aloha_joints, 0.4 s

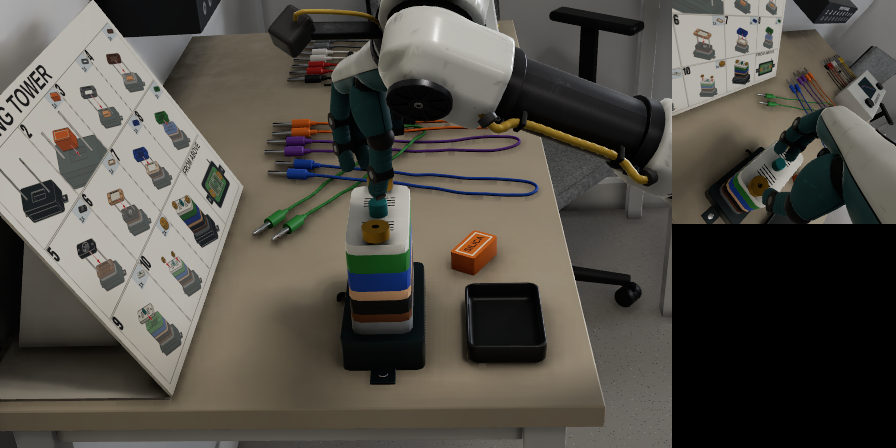R joints 43 -12 73 -48 -101 64, 581 -245 1055, 5 -3 -100, 29 -95 5, 38, tips 15 20 125, 23 73 126, 6 73 125, -10 40 66, -22 39 60. Torso joints 424. Base. Camera 599 524 1441, 1 -87 -50, -100 3 -8
[0.757, -0.201, 1.281, -0.841, -1.755, 1.122, 0.39, 0.015, 0.020, 0.125, 0.023, 0.073, 0.126, 0.006, 0.073, 0.125, -0.010, 0.040, 0.066, -0.022, 0.039, 0.060, 0.424, 0.000, 0.000, 0.000]

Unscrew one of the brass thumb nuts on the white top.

[0.782, -0.206, 1.264, -0.820, -1.830, 1.120, 0.39, 0.015, 0.020, 0.125, 0.023, 0.074, 0.126, 0.006, 0.073, 0.125, -0.010, 0.040, 0.066, -0.021, 0.039, 0.060, 0.424, 0.000, 0.000, 0.000]
